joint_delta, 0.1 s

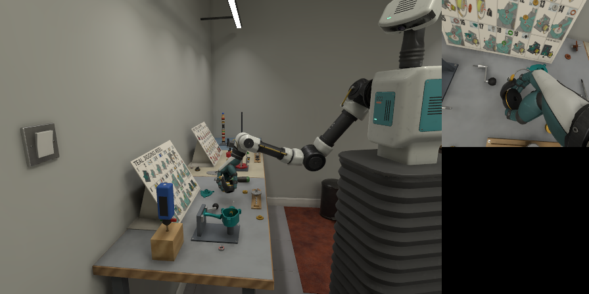R joints 26 16 86 19 -85 39, 551 -303 879, -7 44 -90, 82 -48 -30, 45, tips 15 17 124, 24 75 125, 6 77 125, -10 43 56, -22 42 51. Torso joints 390. Base. Camera 709 772 1300, -11 -97 -21, -99 12 -2

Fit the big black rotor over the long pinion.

R517504481540460579485t501521496i499490498m500489497r500500500l500500500 B500500500
